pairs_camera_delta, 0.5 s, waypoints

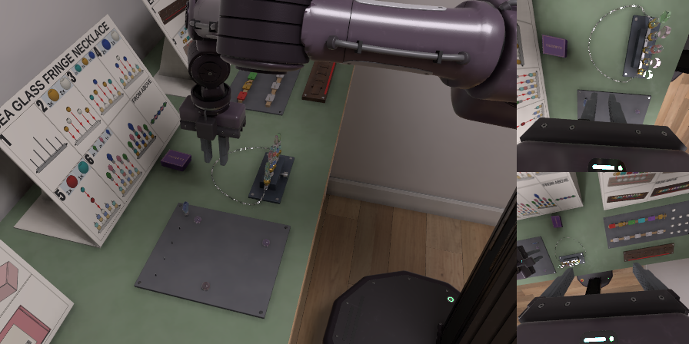R 7 -406 964, 0 73 68, 35 -64 68, 110. L -82 -30 920, 0 73 68, 97 18 -19, 21. Camera 724, 1 -73 -68

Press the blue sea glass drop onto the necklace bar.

R: position x=+0 y=+0 z=+0 rotation rx=+0.0 ry=+0.0 rz=+0.1 | L: position x=-63 y=+76 z=+3 rotation rx=-0.1 ry=-0.2 rz=+0.1
